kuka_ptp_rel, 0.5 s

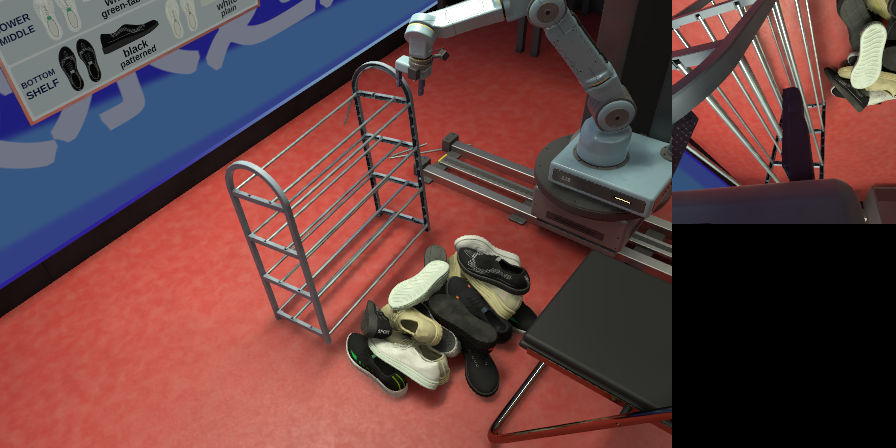R joints 51 30 0 76 -27 85 -76, 410 -446 613, 0 -7 -100, -1 100 -7, 70. Torso joints 10. Base. Camera 1728 543 1593, -50 -55 -67, -67 74 -10

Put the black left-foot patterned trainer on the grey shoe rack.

PTP_REL {A1 0.00, A2 0.03, A3 0.00, A4 -0.05, A5 -0.02, A6 0.05, A7 -0.02}
GRIP(72.0)
SET_base({forward 0.0, left -20.3, turn_left 0.01})
